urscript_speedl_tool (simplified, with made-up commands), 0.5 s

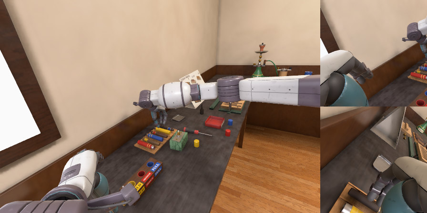R -48 521 911, 6 100 -4, 57 0 82, 29, tips 21 33 153, 34 82 154, 9 83 154. L -181 328 289, 1 89 46, 48 40 -78, 119, tips 22 14 152, 30 -130 154, 6 -130 154. Base. Camera 592, -4 40 92, 100 10 0

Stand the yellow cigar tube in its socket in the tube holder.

right: speedl(in_tool([0.012, -0.005, 0.010, 0.01, -0.01, 0.00]), a=5)
right: rq_move(193)
right: set_thumb([0.000, 0.000, 0.000])
right: set_index([0.000, 0.000, 0.000])
right: set_middle([0.000, 0.000, 0.000])
left: speedl(in_tool([0.000, 0.000, 0.000, 0.00, 0.00, 0.00]), a=5)
left: rq_move(0)
left: set_thumb([0.000, 0.000, 0.000])
left: set_index([0.000, 0.000, 0.000])
left: set_middle([0.000, 0.000, 0.000])
set_base([0.000, 0.000, 0.000])
